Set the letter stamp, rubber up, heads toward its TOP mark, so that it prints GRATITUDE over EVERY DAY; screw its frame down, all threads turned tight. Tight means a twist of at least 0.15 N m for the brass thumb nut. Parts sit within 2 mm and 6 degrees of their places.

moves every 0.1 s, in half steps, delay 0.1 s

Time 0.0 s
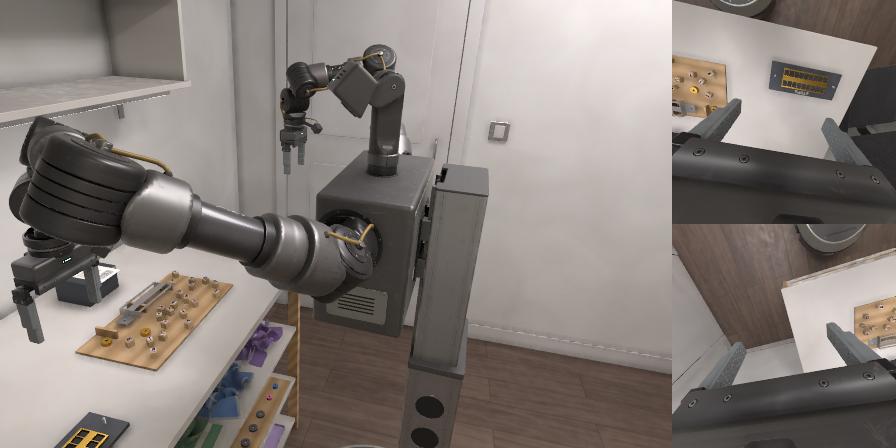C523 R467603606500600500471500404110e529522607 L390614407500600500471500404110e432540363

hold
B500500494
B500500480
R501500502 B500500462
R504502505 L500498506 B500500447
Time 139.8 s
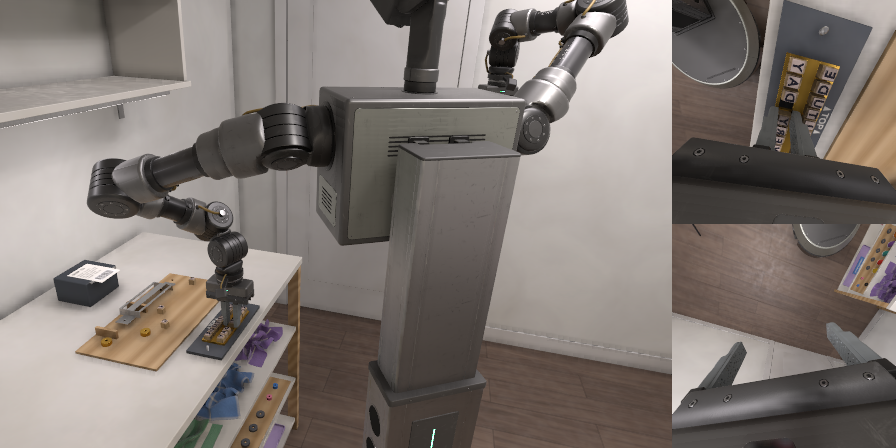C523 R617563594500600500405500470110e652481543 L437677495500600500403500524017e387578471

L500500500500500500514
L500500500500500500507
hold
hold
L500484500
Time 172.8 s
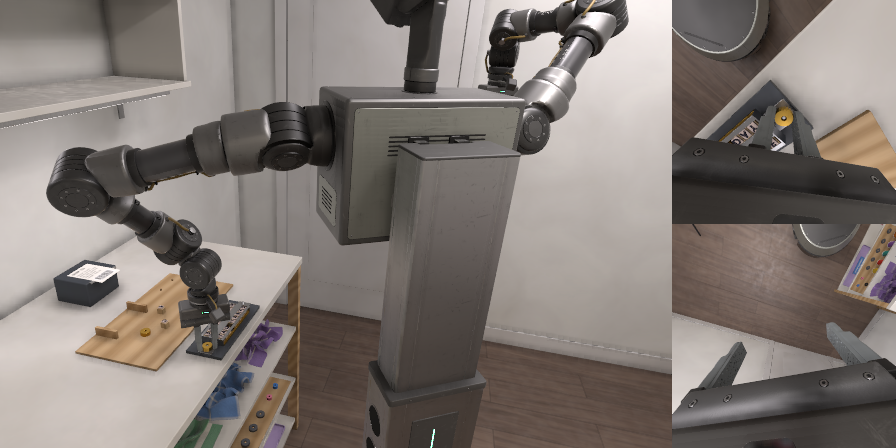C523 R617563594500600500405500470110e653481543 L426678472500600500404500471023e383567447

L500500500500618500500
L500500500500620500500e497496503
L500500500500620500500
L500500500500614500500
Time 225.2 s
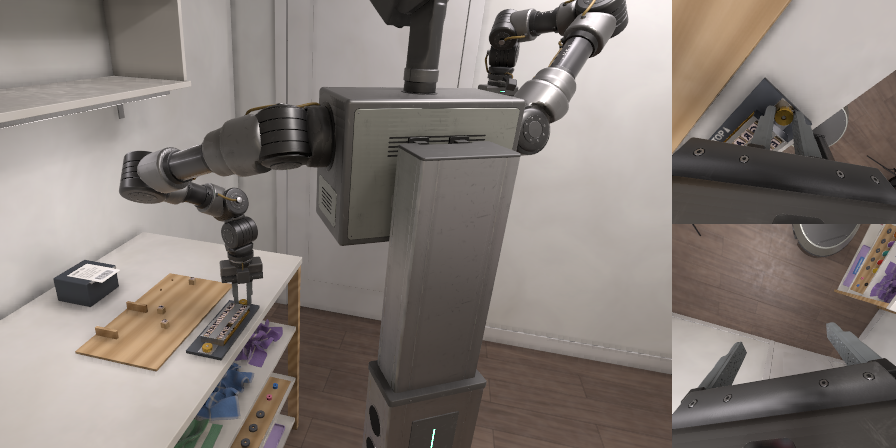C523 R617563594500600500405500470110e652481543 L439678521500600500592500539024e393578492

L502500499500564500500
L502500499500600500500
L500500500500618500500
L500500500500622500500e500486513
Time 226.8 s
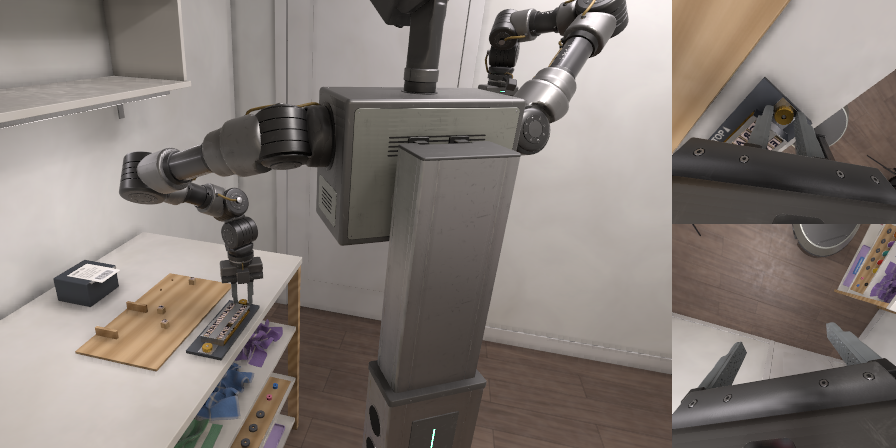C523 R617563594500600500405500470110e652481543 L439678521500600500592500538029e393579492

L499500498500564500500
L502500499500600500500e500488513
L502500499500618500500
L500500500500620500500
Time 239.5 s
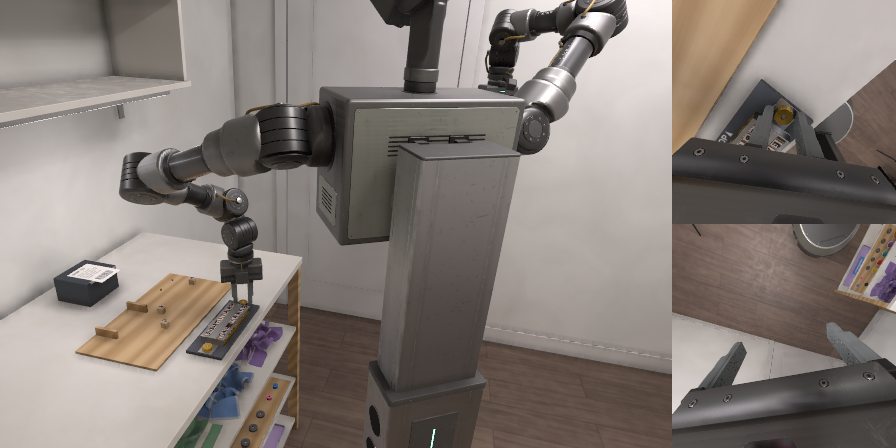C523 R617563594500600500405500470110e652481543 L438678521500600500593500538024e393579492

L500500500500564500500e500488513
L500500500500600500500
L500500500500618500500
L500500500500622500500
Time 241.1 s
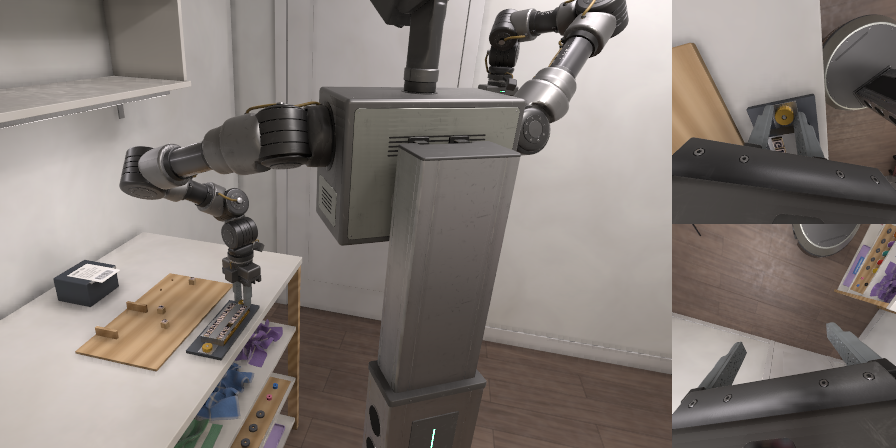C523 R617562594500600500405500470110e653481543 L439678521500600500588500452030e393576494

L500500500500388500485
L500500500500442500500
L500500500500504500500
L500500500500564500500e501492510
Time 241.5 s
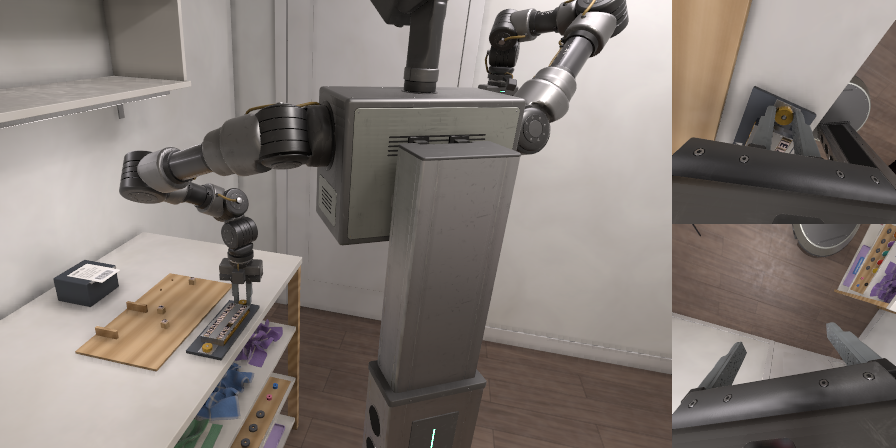C523 R617563594500600500405500470110e653481543 L439678521500600500600500493024e393578493

L500500500500600500500
L500500500500618500500
L500500500500612500500
L500500500500576500500
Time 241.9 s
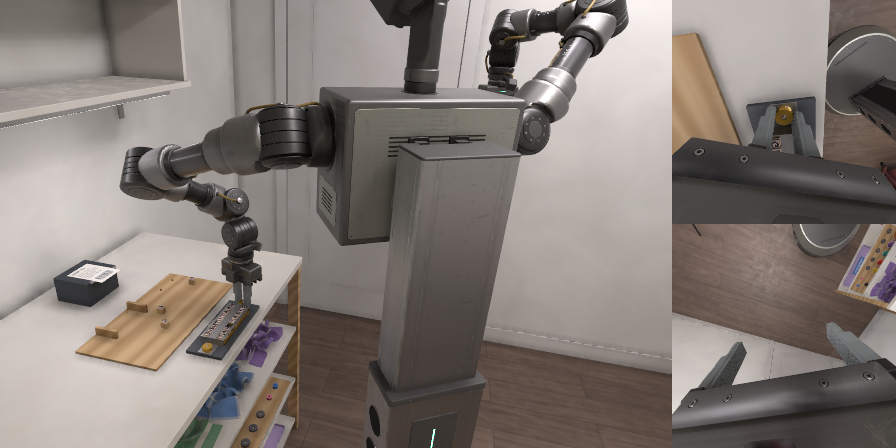C523 R617563594500600500405500470110e652481543 L439678521500600500571500429024e393576495

L499500498500534500500
hold
hold
L500500500500502500514
L500500500500502500506
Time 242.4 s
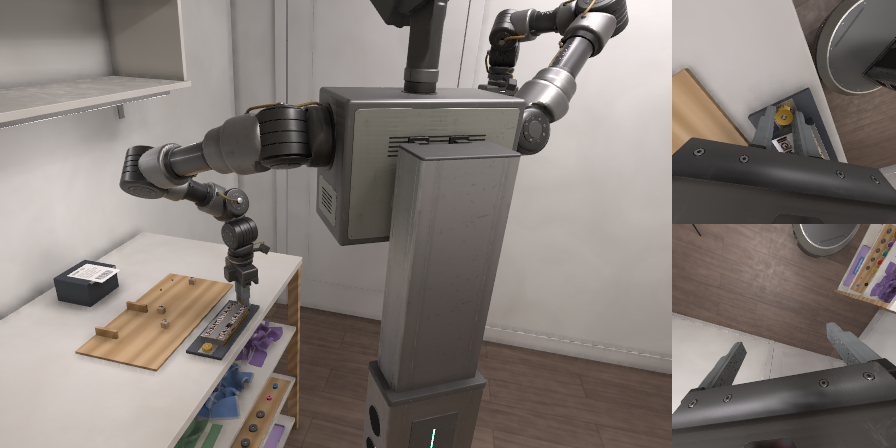C523 R617563594500600500405500470110e652481543 L439678521500600500560500420024e393576495

hold
hold
L500496500500500500500
L500482500
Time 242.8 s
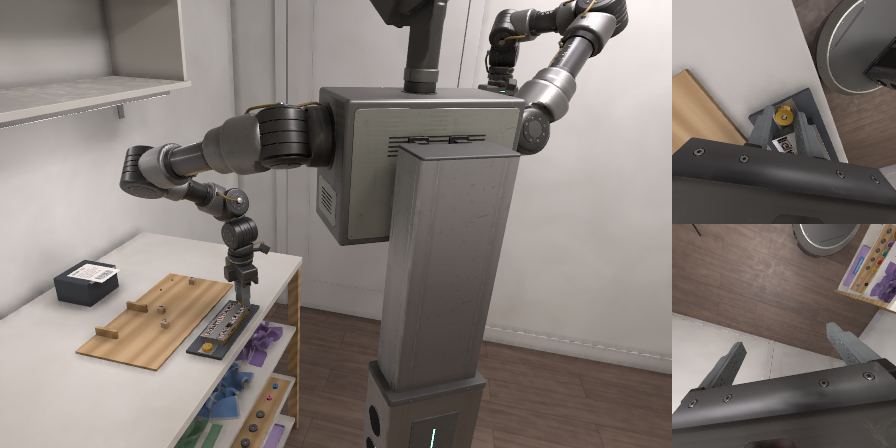C523 R617563594500600500405500470110e652481543 L439678521500600500559500420030e393576495

L499464498e494474505
L499438498
L502418499
L502408499
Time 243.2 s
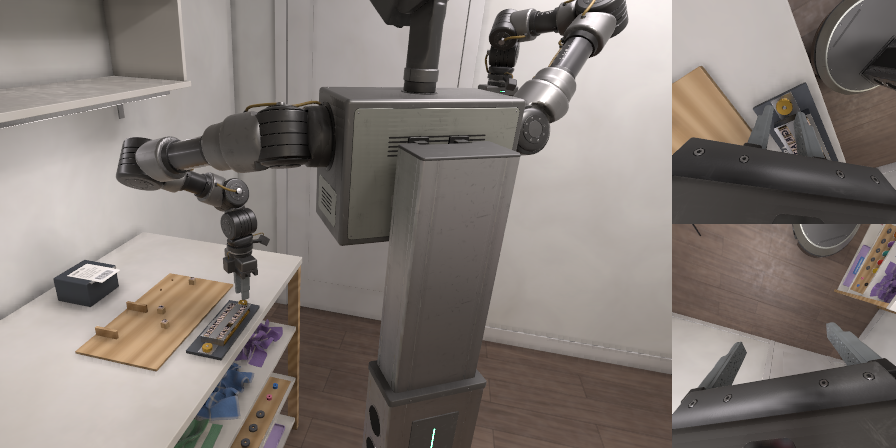C523 R617563594500600500405500470110e652481543 L438667521500600500560500420030e391569495

L500408500498500501530
L498424501
L500442500e493450511
L500470500
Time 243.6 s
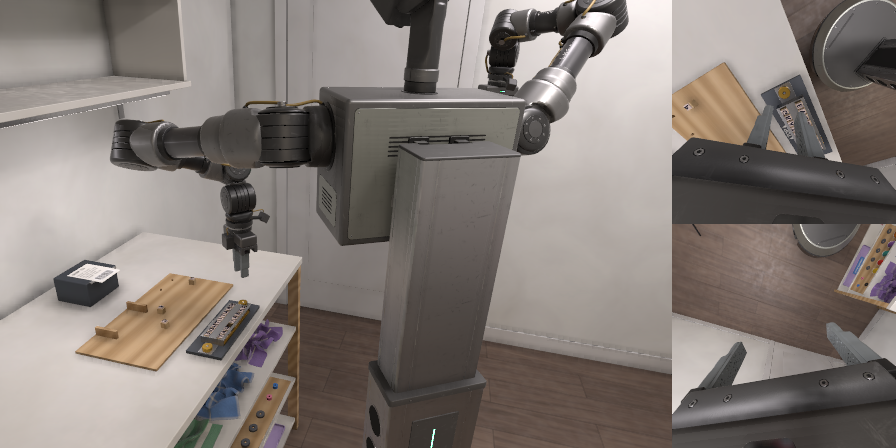C523 R617563594500600500405500470110e652481543 L438651521500600500560500420045e389559496

L500488500
hold
hold
hold
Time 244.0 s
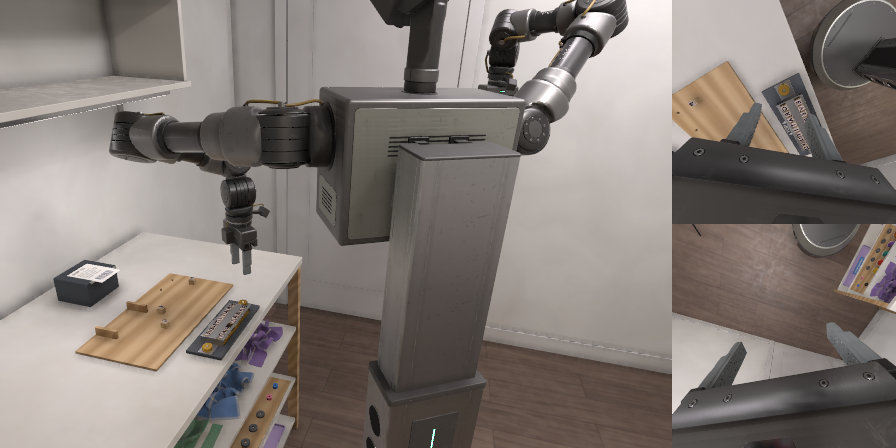C523 R617563594500600500405500470110e652481543 L438650521500600500560500420060e389557497

hold
hold
hold
hold
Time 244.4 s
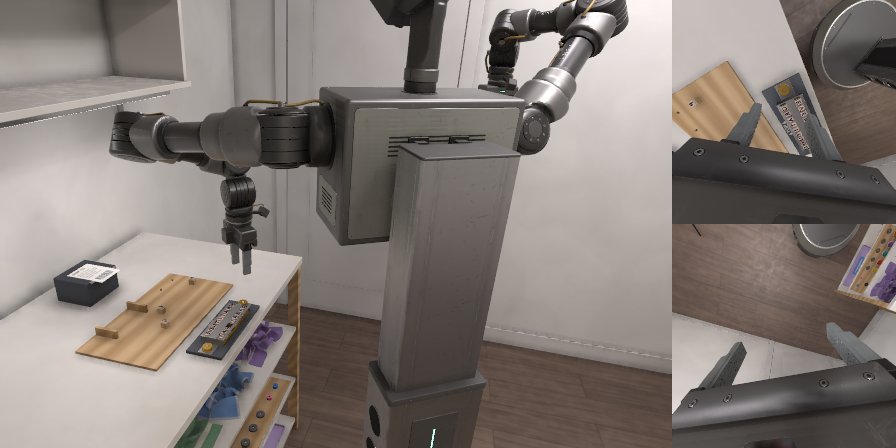C523 R617563594500600500405500470110e652481543 L438650521500600500560500420060e389557497

hold
hold
hold
hold
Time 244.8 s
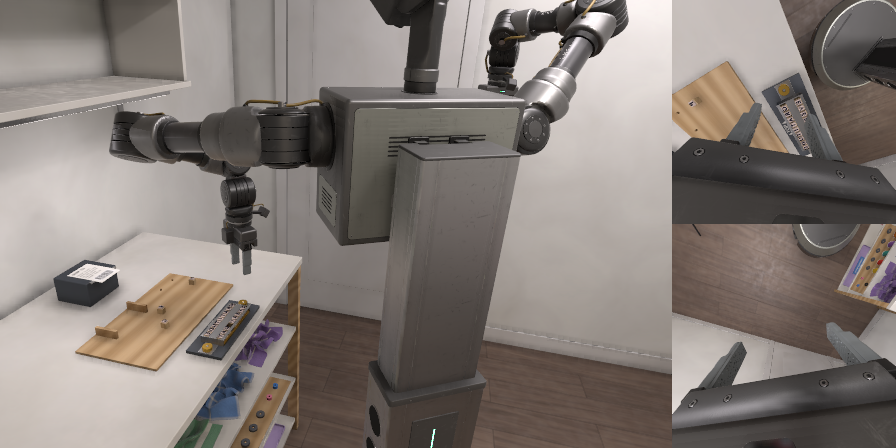C523 R617563594500600500405500470110e652481543 L438650521500600500560500420060e389557497

done
